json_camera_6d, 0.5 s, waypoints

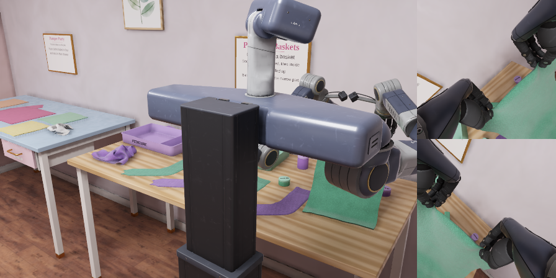R 604 -7 1357, 5 91 42, 45 -39 80, 0, tips 15 33 124, 21 48 125, 4 47 126, -12 47 122, -28 49 109. L 475 -34 1451, 10 92 37, -72 33 -61, 0, tips 14 -34 124, 19 -48 125, 3 -47 124, -12 -47 122, -27 -49 109. Base. Camera 751, -2 -95 -32
{"right": {"position": [0.604, -0.007, 1.357], "rotation": [-0.890, -0.152, 0.431, 0.454, -0.390, 0.801], "gripper": 0.000, "thumb": [0.015, 0.033, 0.124], "index": [0.021, 0.048, 0.125], "middle": [0.004, 0.047, 0.126], "ring": [-0.012, 0.047, 0.122], "little": [-0.028, 0.049, 0.109]}, "left": {"position": [0.475, -0.034, 1.451], "rotation": [0.681, 0.206, -0.703, -0.725, 0.326, -0.607], "gripper": 0.000, "thumb": [0.014, -0.034, 0.124], "index": [0.019, -0.048, 0.125], "middle": [0.003, -0.047, 0.124], "ring": [-0.012, -0.047, 0.122], "little": [-0.027, -0.049, 0.109]}, "base": [0.000, 0.000, 0.000]}

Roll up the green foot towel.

{"right": {"position": [0.630, -0.076, 1.370], "rotation": [-0.890, -0.144, 0.432, 0.451, -0.416, 0.790], "gripper": 0.000, "thumb": [0.018, 0.055, 0.116], "index": [0.020, 0.035, 0.120], "middle": [0.005, 0.040, 0.122], "ring": [-0.012, 0.047, 0.122], "little": [-0.028, 0.049, 0.109]}, "left": {"position": [0.500, -0.104, 1.465], "rotation": [0.680, 0.214, -0.701, -0.723, 0.349, -0.596], "gripper": 0.000, "thumb": [0.017, -0.055, 0.116], "index": [0.020, -0.035, 0.119], "middle": [0.005, -0.043, 0.122], "ring": [-0.012, -0.048, 0.122], "little": [-0.027, -0.049, 0.109]}, "base": [0.000, 0.000, 0.000]}
